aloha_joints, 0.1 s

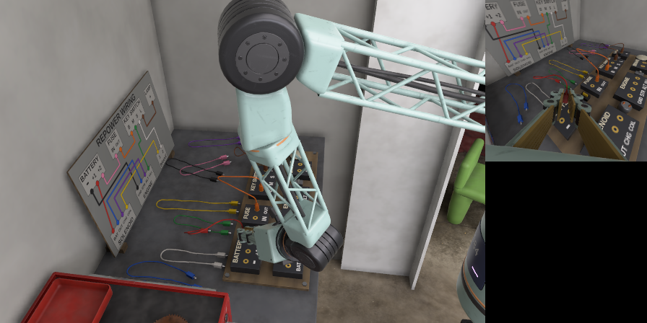R joints -14 66 133 49 -65 32, 713 -72 126, 58 -56 -59, -78 -60 -20, 13. Torso joints 332. Base. Camera 528 738 1027, 17 -77 -61, -98 -18 -6
[-0.239, 1.151, 2.322, 0.853, -1.142, 0.552, 0.07, 0.332, 0.000, 0.000, 0.000]

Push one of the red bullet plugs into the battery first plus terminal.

[-0.323, 1.279, 2.283, 1.012, -1.379, 0.475, 0.00, 0.332, 0.000, 0.000, 0.000]
